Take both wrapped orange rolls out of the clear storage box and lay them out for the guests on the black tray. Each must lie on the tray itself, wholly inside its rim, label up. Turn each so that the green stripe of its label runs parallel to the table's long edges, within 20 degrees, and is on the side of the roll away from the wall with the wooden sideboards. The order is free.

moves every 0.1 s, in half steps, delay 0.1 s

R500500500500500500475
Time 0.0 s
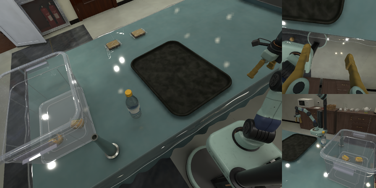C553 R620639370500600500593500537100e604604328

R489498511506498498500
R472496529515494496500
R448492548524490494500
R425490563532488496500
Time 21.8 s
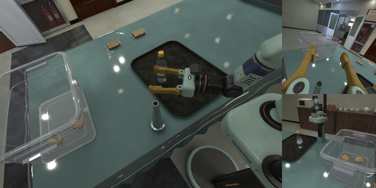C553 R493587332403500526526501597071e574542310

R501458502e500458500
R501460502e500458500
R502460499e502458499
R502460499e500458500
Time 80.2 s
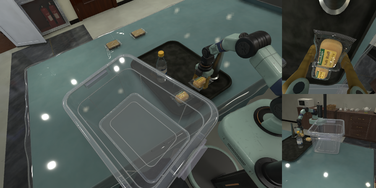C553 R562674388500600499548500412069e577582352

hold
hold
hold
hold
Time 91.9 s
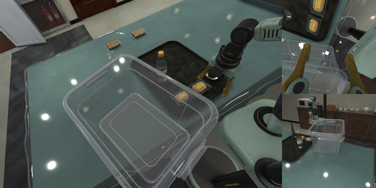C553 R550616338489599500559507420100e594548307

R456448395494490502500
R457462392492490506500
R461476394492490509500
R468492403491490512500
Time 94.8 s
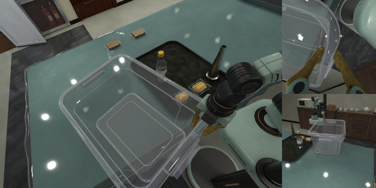C553 R528619298479597492568509427028e589548304

R422498517
R422498517
R422498517
R424498516
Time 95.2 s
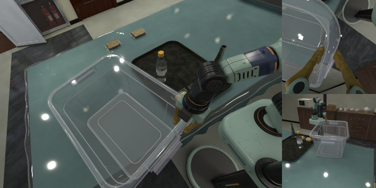C553 R513619302480598492568508428028e574552305

R431496515
R437496513
R446496512
R456496509502500506500
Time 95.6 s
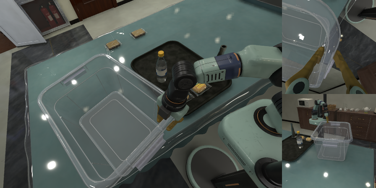C553 R499619304480598492568508428028e562560306

R465496507
R472496506
R481496505
hold
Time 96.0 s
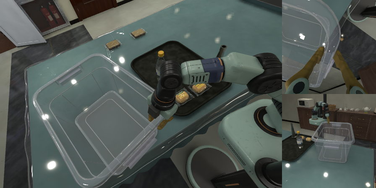C553 R492619306480598492568508427028e555566307

hold
hold
R498496501502500503518
hold
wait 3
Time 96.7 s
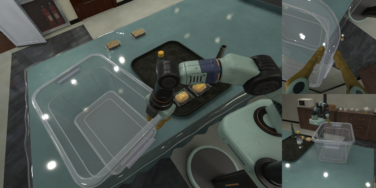C553 R491619306479597492568508427028e554567307

R500498500502500503500
hold
hold
R503494500
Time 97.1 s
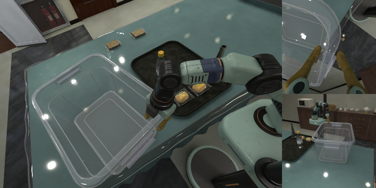C553 R491619306477597493568511427046e555566307

R507474502500496500500
R514452505504488502500
R520440510509472505500
R523440510515454509500
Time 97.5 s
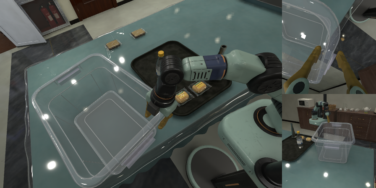C553 R492614307477597493571512430046e556565307

R523456510519444511500
R519474511521442511500
R517486512523442510500
R516490511523442510500
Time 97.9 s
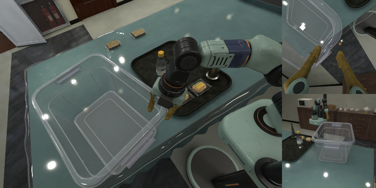C553 R497604309471596496589525462046e563559307

R517494509526442510500
R519498511526442510500
R520500510527442509500
R520502510527444509500
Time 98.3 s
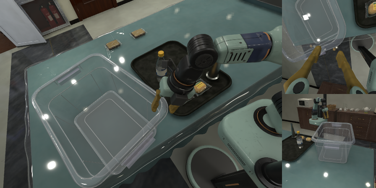C553 R500603311465594500593535506046e571553307

R520506510529444508500
R523508510531444507500
R524510512532444508500
R524512512532446508500
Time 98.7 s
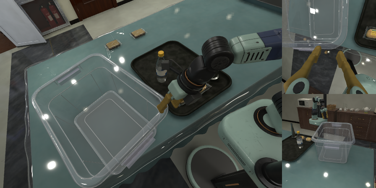C553 R504604313458591503580535549046e580550306

R527514512532446506500
R526518510534446504500
R523524510536446505500
R520530510535450503500
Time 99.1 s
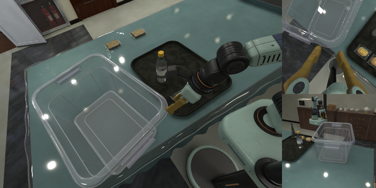C553 R509607315451587506552523582046e588548306

R515536509531454501500
R506540508526462500500
R496540508518474501500
R489532506510486500500
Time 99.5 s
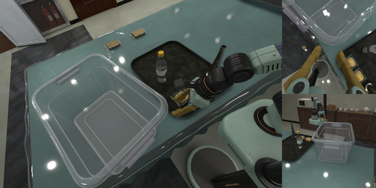C553 R512614317447584509522504598046e591548305

R491518502
hold
hold
hold
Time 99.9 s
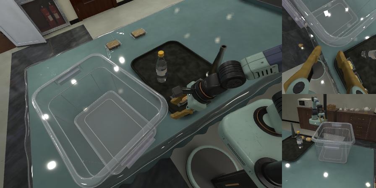C553 R510619318446584509515499599046e588548306

hold
R490500503502500506500
R478500504501500512500
R474500505501500514500
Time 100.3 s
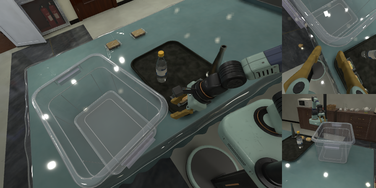C553 R510619318445583510516499599046e588548306

R472500506502500519500
R469498506503500520500
R466498506503500523500
R459498506504500528500
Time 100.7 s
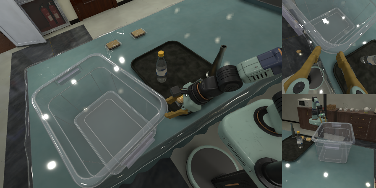C553 R504619319435575511516499599046e586549306

R452502507504498532500
R445504510505500536500
R439504512505500539500
R434502513505500539500
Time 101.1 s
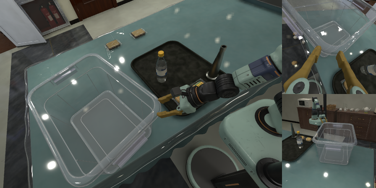C553 R496618320420558513515500599046e580550307

R431500515507502538500
R431500515506502534500
R431500515505502529500
R433500514504502525500
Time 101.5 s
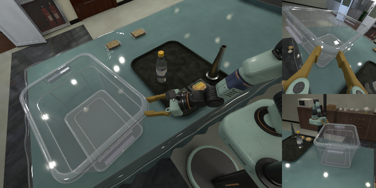C553 R484618323407534515516500599046e567556309

R434502516505502519500
R435502515503500513500
R440502514502500509500
R444502513501502507500
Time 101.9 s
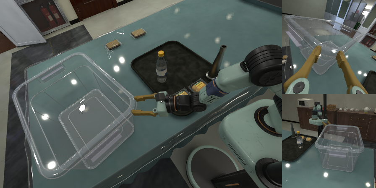C553 R471617326403520516516500599046e557564311

R453504511501502504500
R462504509501502502500
R471504508
R481502505
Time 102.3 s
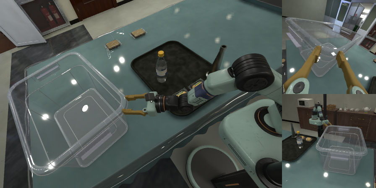C553 R462617327403515516516500599046e552570312

hold
R494502502
hold
hold
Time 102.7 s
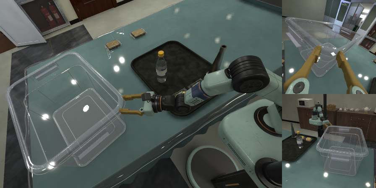C553 R460617328403515516517500599046e552571312

R485502504500500500500
R474502505
R460502511500502503500
R451502512500502503500
R447504513501502504500
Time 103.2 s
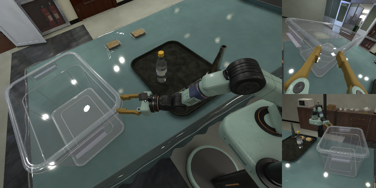C553 R457617329402514517517500599046e550574313

R446504512
R447504510501500502500
R447504513501500502500
R450504514501502502500
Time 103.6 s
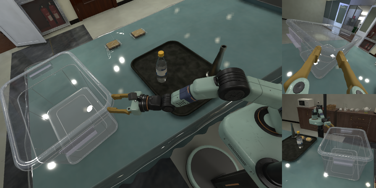C553 R447617330402512517517500599046e546582313

R453504511500502503500
R457504510
R465504510501502502500
R473504508501502502500
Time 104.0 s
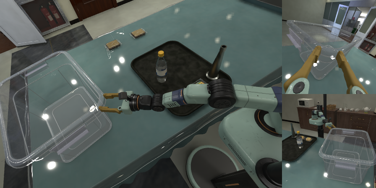C553 R438617332402510517517501599046e542594314

R481504505501500502500e503580500
Re506558501
hold
hold
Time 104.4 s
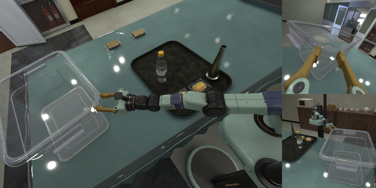C553 R434617333402509517517500599046e542608314

hold
R502502503500500500520e498458501
R514500502
R527496499
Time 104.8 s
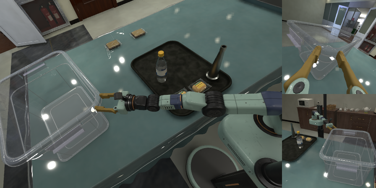C553 R434618333402509517517500599046e542606314

R530496497500502500500
R537496499
R555496506500504500500
R573496512500504500500
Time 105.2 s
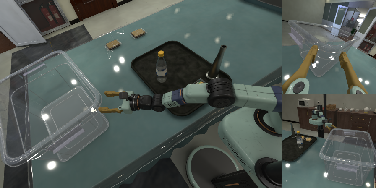C553 R440617333402509518518500598066e543590314

R590494521499508498500
R604492536499512498500
R610490551500516500500
R609490562500518500500
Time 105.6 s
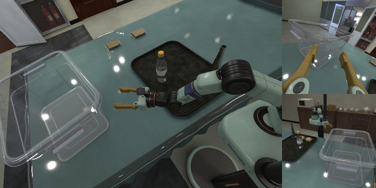C553 R458616337403510523523500597066e550574315

R606492572499522498500
R601492579499526498500
R598492584500528500500
R594494586500530500500
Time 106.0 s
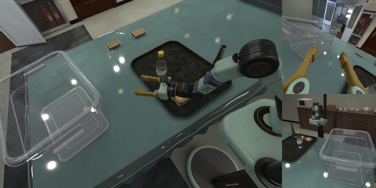C553 R480614351408511537537500593066e559564319

R596496588500532500500
R597496589500532500500
R597496589500534500500
R599496588500534500500
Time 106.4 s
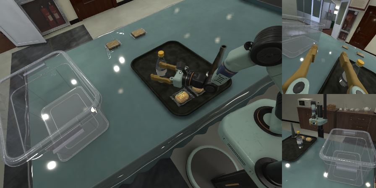C553 R500613369417511555555500583066e566560324

R600498584500534500500
R604498582501536502500
R607500579500536500500
R610500574500536500500
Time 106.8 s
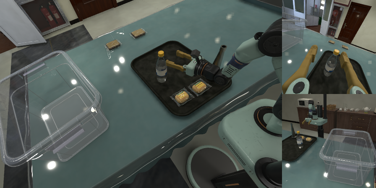C553 R521613386432510573573500568066e573559329

R613502567500538500500
R616502562500538500500
R621502555500538500500
R624504549500538500500
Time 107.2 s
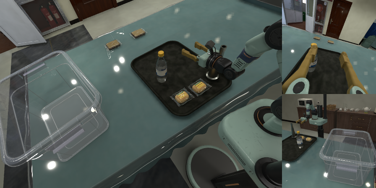C553 R544613399452510587587500549066e580558333

R625504540500536500500
R621506533500536500500
R612508524500534500500
R597512518500530500500
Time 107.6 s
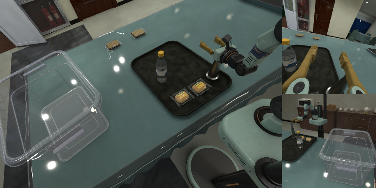C553 R569613407474510596597500526066e588558337

R577514511500522500500
R558516506500518500500
R536514505500512500500
R517508502
